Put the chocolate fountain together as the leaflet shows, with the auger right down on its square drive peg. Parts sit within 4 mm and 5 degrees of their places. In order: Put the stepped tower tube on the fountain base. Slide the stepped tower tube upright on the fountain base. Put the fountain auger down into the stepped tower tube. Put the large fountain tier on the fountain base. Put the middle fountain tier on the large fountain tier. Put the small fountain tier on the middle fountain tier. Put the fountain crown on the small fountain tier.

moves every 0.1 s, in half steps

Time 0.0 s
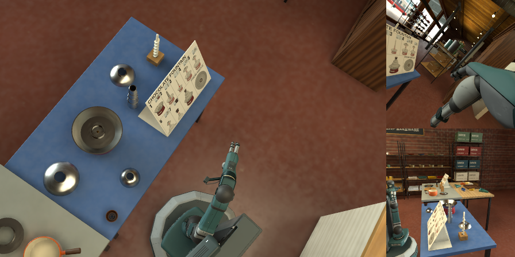C572 R604959360513588546534452581096t515488623i521606624m504606625e579999277

hold
R500498500
R500494500e500494500
R500486500e501486498
R500480500e499478498
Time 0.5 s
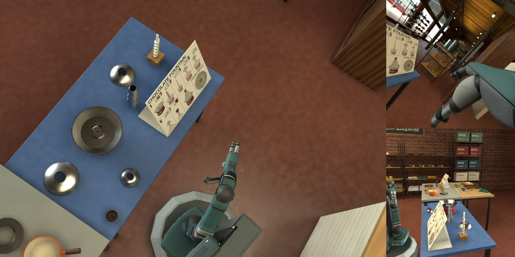C572 R604958360513588546534452581096t515488623i521606624m504606625e579999277

R500474500e499474498
R500468500e500468500
R500462500e500462500
R500456500e501458504
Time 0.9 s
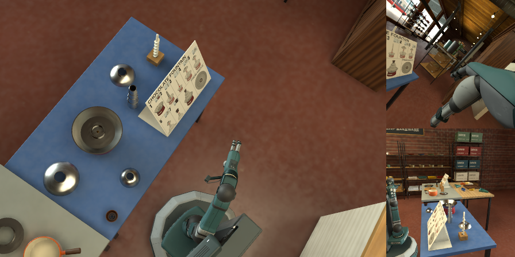C572 R604950360513588546534452581096t515488623i521606624m504606625e579999277

R500452500e503456511
R499452502e505458512
R499456502e502458507
R500458500e500460500
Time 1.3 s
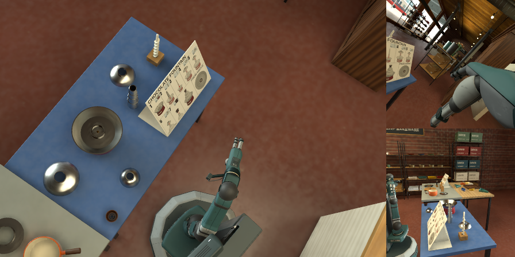C572 R604940360513588546533452581096t515488623i521606624m504606625e580990279

R500458500e499458502
R500458500e499458502
R500458500e500458500
R500460500e499460496
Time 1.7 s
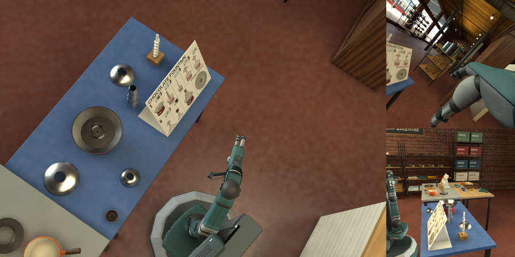C572 R604930360513588546533452581096t515488623i521606624m504606625e580981279

R500460500e499460498
R500460500e499460498
R500458500e500458500
R500460500e499458498
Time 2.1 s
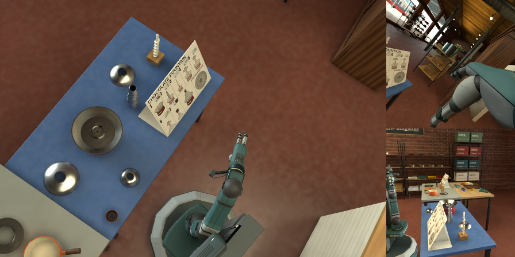C572 R604921360513588546533452581096t515488623i521606624m504606625e580972279

R500458500e500458500
R500458500e500458500
R501460502e499460498
R500458500e499458502
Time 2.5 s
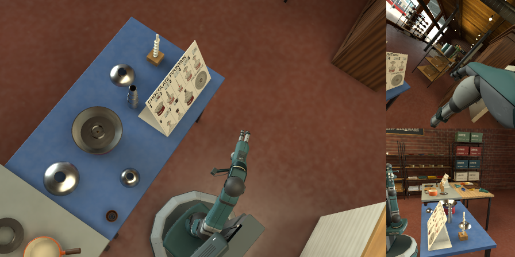C572 R604912361513588546534452581096t515488623i521606624m504606625e579962279

R500458500e501458502
R500460500e500460500
R500460500e499460498
R500460500e499460496
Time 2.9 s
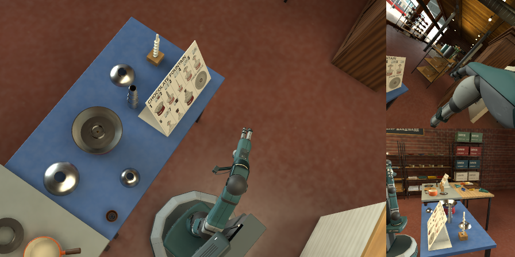C572 R604904360513588546534452581096t515488623i521606624m504606625e580954279

R500458500e500458500
R500458500e500458500
R500458500e500458500
R500460500e499460498
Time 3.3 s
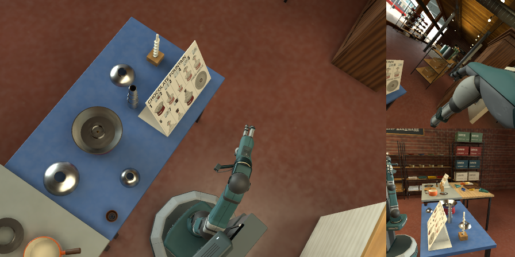C572 R604894360513588546534452581096t515488623i521606624m504606625e579944279

R500458500e500460500
R500458500e501458502
R499460502e501460498
R500458500e500458500
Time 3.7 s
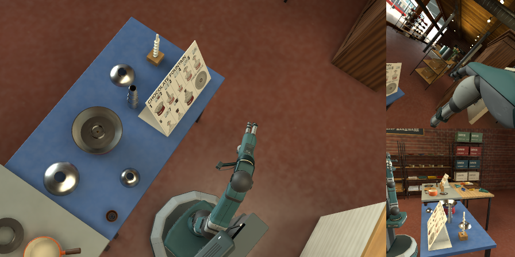C572 R604885360513588546533452581096t515488623i521606624m504606625e580935279

R500458500e500458500
R500460500e499460498
R500460500e501460498
R500460500e500460500
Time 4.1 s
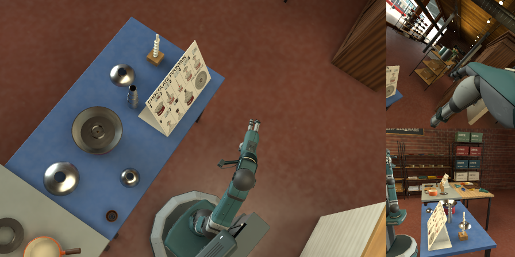C572 R604876360513588546533452581096t515488623i521606624m504606625e579926279

R502460501e500460500
R500460500e501460498
R500460500e500460500
R500460500e500460500
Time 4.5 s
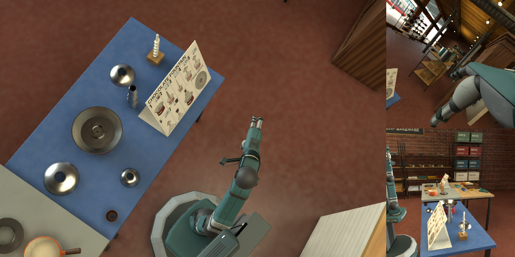C572 R604867360513588546534452581096t515488623i521606624m504606625e579918279

R499462502e499460496
R500468500e496462486
R500474500e494466484
R500480500e496476491
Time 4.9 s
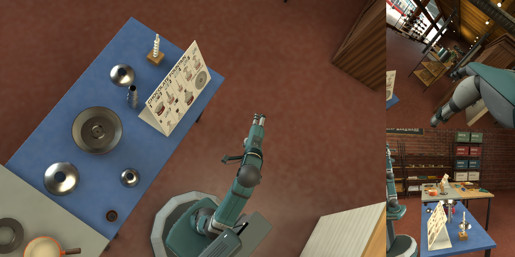C572 R604860360513588546534452581096t515488623i521606624m504606625e579909277

R500486500e499486498
R500494500
hold
hold
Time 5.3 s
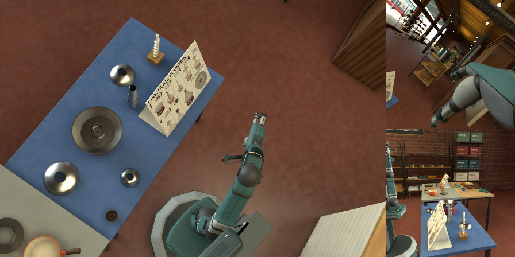C572 R604859360513588546534452581096t515488623i521606624m504606625e579908276

hold
R486512519497494503500t500509501i500491501m500491500
R472528540493488508500t500512501i500488501m500488500
R460544559492484512500t500513501i500487500m500488500
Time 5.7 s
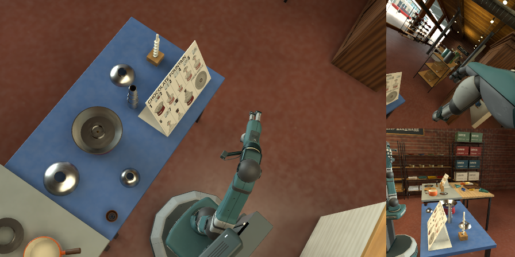C572 R600863366507590544530456585083t515498624i521595625m504597625e580907277

R449554568492482514500t500512500i500489500m500488500
R442556571492482514500t500505500i500497500m500498500
R438558571490482512500t501517500i500490501m500494500
R435560566492482512500t500505500i500497500m500498500
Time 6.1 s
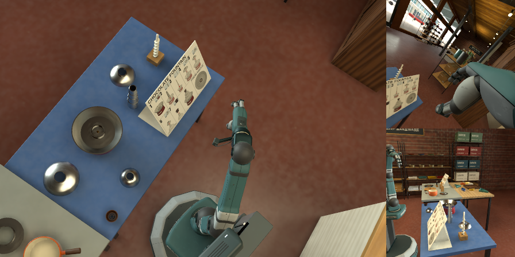C572 R588876381493593537522465591060t516512625i521585626m504589625e583907278

R432562563493484510500t500513499i500491499m500494499
R429562558495484511500t499494500i500503500m500498500
R425564557495486509500
R424564553495486509500t500492500
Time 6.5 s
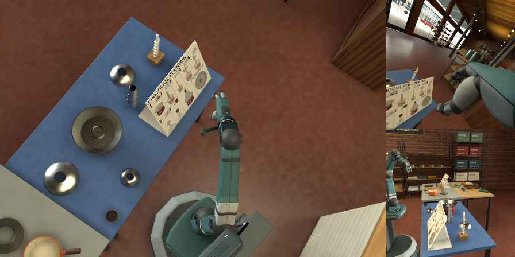C572 R573890393483593532514470594062t515509625i521586626m504586625e585907280

R423564550493486508500
R423564548494486507500
R423564548494488507500
R422564546494488507500
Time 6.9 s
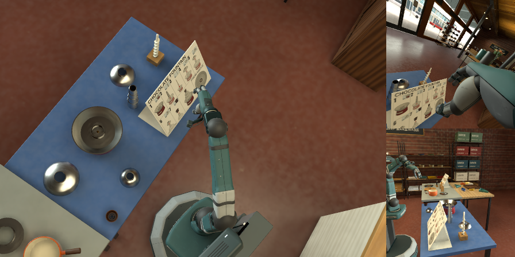C572 R557904404476594525507476597064t515507624i521586626m504586625e585906286

R421566548494490507500
R423568548494490507500
R424568547494492505500
R424568547494492505500
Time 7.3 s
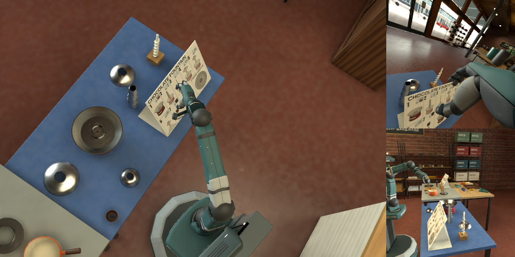C572 R541918414472594518501481598064t515507624i521586626m504586625e584906295

R426568547493494504500
R428570548493494504500
R428570548493494504500
R428570546493496504500
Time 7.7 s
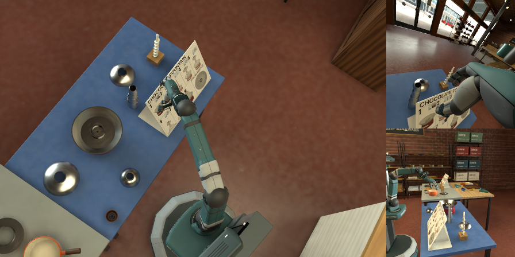C572 R525934424469594511497487599064t515507624i521586626m504586625e579907308

R428570546493496504500
R430572546493496502500
R432572547493498502500
R435574546493498504500
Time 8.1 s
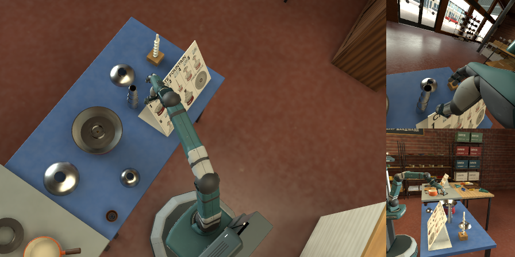C572 R510950434467594504495494600064t515507624i521586626m504586625e571912322

R437576546493498502500
R437576546493500502500
R442576543493500502500
R454562535
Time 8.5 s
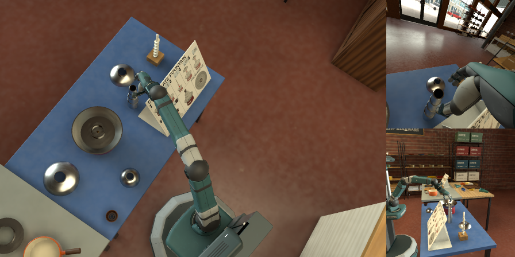C572 R497966444467594498494499600064t515507624i521586626m504586625e562921336

R467546526498500501500
R483524514
R494508505
hold
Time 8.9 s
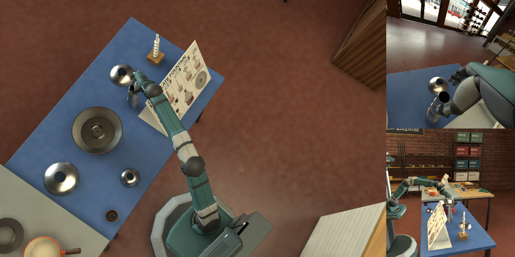C572 R494971446466594498494500600064t515507624i521586626m504586625e559926341

hold
R500514500t500506500i500498499m500495500
R498530499
R498540499i500496500m500495500
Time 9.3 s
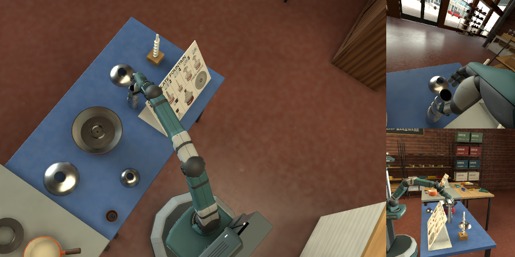C572 R494975446466594498494500600056t515512624i521584625m504582625e559925341

R498542499t500504500i500495500m500495500
R498538499t500504500i500495500m500495500
R498532499t500504500i500495500m500495500
R500520500t500504500i500495500m500495500
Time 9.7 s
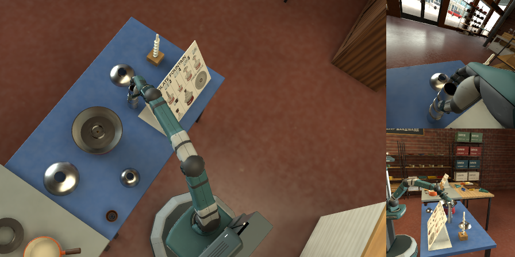C572 R494983446466594498494500600046t515516624i521578625m504576625e558926341

Rt500504500i500495500m500495500
Rt500504500i500495500m500495500
Rt500504500i500495500m500495500
Rt500504500i500495500m500495500
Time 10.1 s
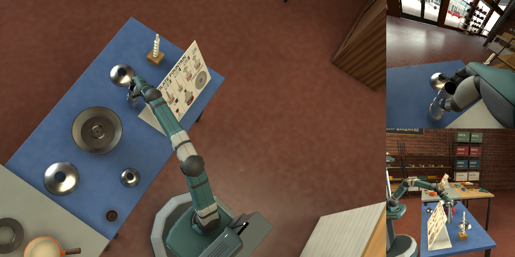C572 R494983446466594498494500600035t515521624i521572625m504570626e558926341

Rt500504500i500495500m500495500
Rt500504500i500495500m500500499
Rt500499500i500495500
Rt500504499i500498499m500497499
Rt500513497i500493498m500494499
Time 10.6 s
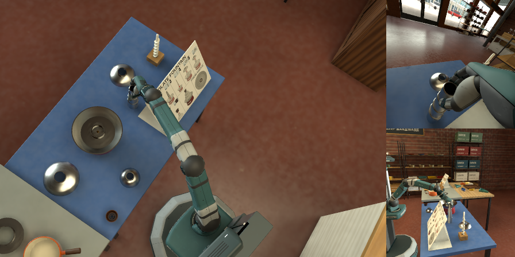C572 R494983446466594498494500600031t515522624i521568625m504568625e558926341

hold
R500496500t501515497i500492498m500495499
R500490500m500494498
R497474497t501515497i499491498m500493498
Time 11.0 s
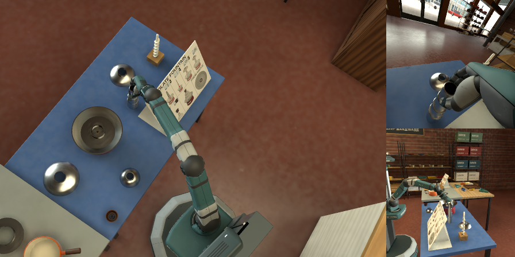C572 R494982446466594497494500600029t515524624i522568625m504568625e558926341

R494456492500498500500t502517496i499489498m500492498
R489440486t502519495i499488497m501492497
R483426480500496500500t502521494i499487496m501491497
R477414472500494500500
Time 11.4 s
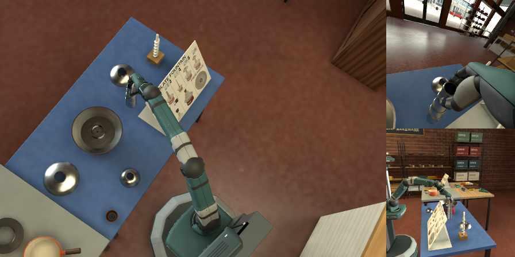C572 R491968443466594497491500600028t515524624i521567625m504567625e558925339

R472408467500492500500
R466410461500492500500i500488496
R462416453500490500500
R457424448500490500500
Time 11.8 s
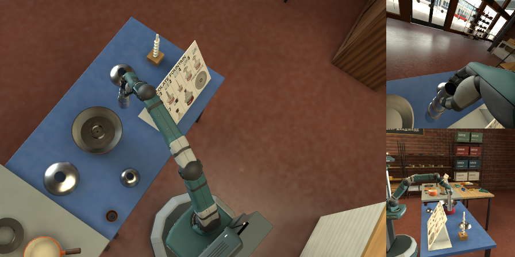C572 R483950434467594495485500599028t515524624i521567625m504567625e556924337

R450432442500488500500
R444448436500486500500
R439462430500486500500
R434478425499484502500
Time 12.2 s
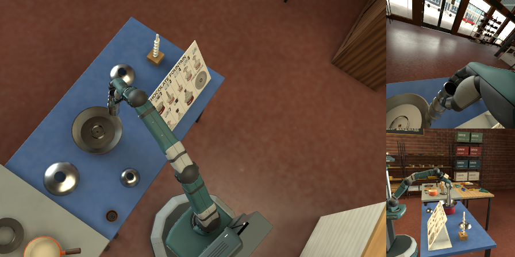C572 R471940420467594492475500597028t515524624i522567625m504567625e552924334

R433494424500484500500
R434510427500484500500
R439522430500486500500
R448528441500488500500
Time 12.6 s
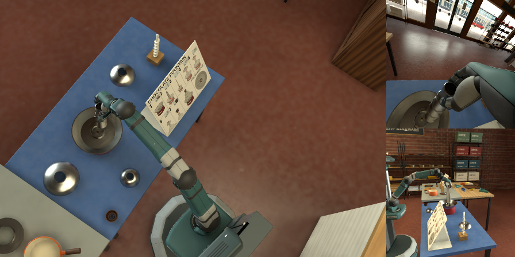C572 R458943405468594488463500593028t515524624i522567625m504567625e550922327

R460528453500490500500
R472524467500494500500
R483518478500496500500
R493510490
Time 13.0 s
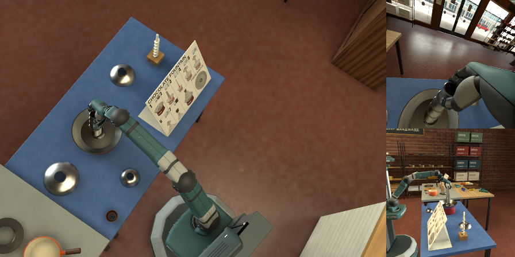C572 R453949399469594486459500591028t515524624i522567625m504567625e549920324

Rt503521494
hold
hold
hold
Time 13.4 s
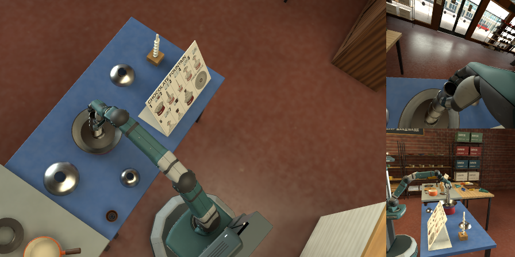C572 R453949399469594486459500591028t516524624i522567625m504567625e549920324

R502500501
R501502502
R503506503
R503510503
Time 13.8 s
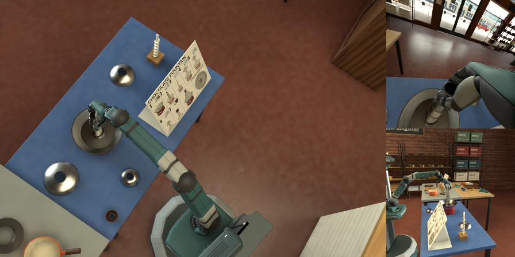C572 R453950400469594486459500591028t516524624i522567625m504567625e549920324

R504514501499502502500
R504516501
R502516501500500500500
R499522498
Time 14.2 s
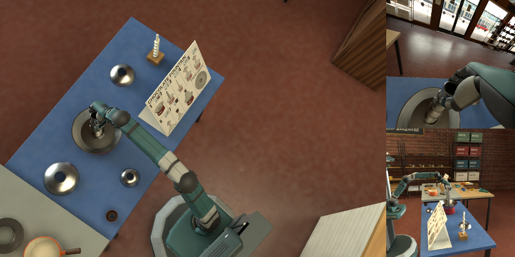C572 R454953400468594487460499592028t516524624i522567625m504567625e550919323

R494526498
R492530498
R494526498i499490497m500490496
R497518497t500517495i499496499m500488495
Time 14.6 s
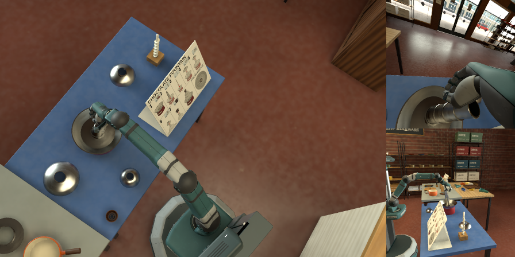C572 R453957399469594486460500591001t518542619i521556622m504559622e550919323

R499506498t499507499i500496500m500496500
Rt499503500
Rt497490505i501504503m500502504
Rt498492505i500503503m500500503
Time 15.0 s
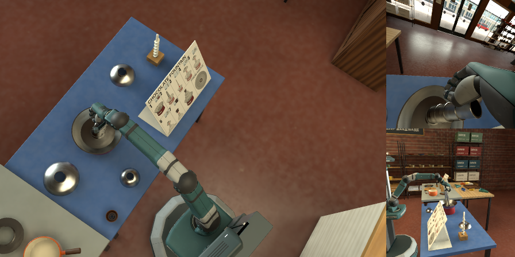C572 R452958399469594486460500591004t516539622i521557624m504558624e550919323

Rt499495504i500501502m500498502
Rt500502501i500496500m500496500
Rt500506500i500494500m500494500
R500496500t500493500i500506500m500508500
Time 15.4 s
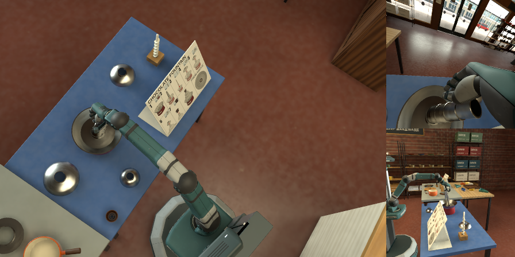C572 R452958399469594486460500591000t515539625i521555626m504554626e550919323

R504484501499502502500t500479500i500518500m500521500
R506472502499504502500t500470500i500525500m500527500
R508466500499504504500i500523500
R508466502499504504500m500512500
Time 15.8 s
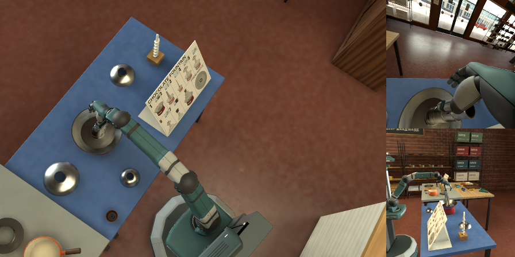C572 R454952399466593486462500592055t515511625i521581626m504581626e551919323

R512466501499506504500
R516470503498508506500
R524476505497512510500
R531484507496516513500
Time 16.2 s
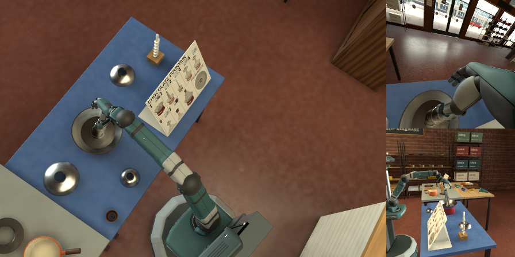C572 R458946400460591488469499595061t515508625i521585626m504585626e553917321

R536492506497518516500
R538498505497518516500
R538500507496518515500
R537502509496520515500
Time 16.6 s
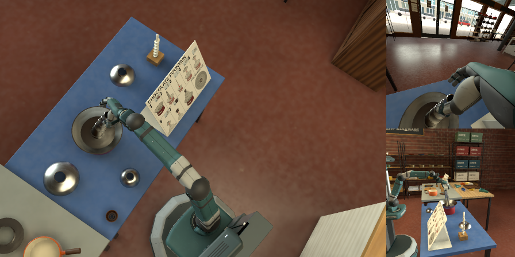C572 R465945402448585492483499599061t515508625i521585626m504585626e561912316

R538502507496518515500
R536502506496516513500
R522502504498510508500
hold
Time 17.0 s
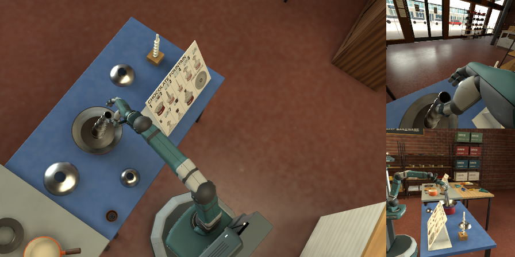C572 R470945402440580495493500600061t515508625i521585626m504585626e567910312

hold
hold
R496514501t500505500i500495500m500495500
R492530500500498500500
R488540499t500505500m500495500
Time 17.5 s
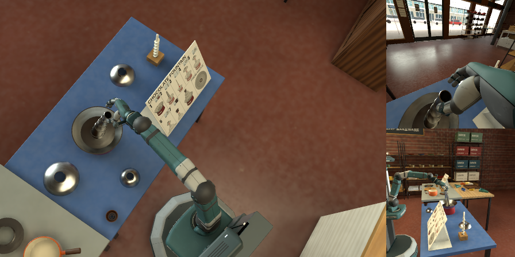C572 R469948403440580495492500600055t515512625i521581626m504581626e566910312

R488540497t500504500i500495500m500494500
R488538497500498500500t500504500i500495500m500494500
R490532497t500504500i500495500m500494500
R494518498t500504500i500495500m500494500
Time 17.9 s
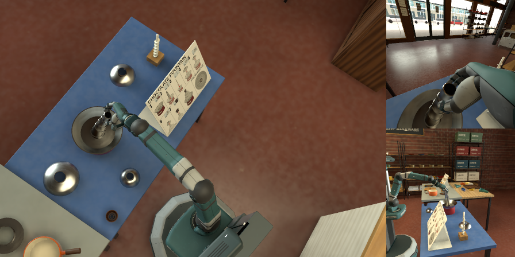C572 R467957402440580494491500600044t515516625i521576626m504574626e565911313

Rt500504500i500494500m500494500
Rt500504500i500494500m500494500
Rt500505500i500494500m500494500
Rt500505500i500494500m500494500
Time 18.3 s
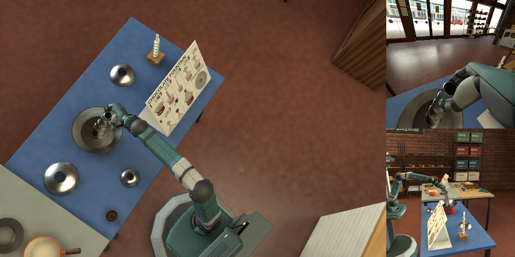C572 R467957402440580494491500600033t516521625i521569626m504567626e565911313

Rt500501500i500494500m500499500
Rt500504499i500498499m500498499
Rt500511498i500495498m500496498
Rt501515497i500494498m500495498
hold
Ri499493498m500494498
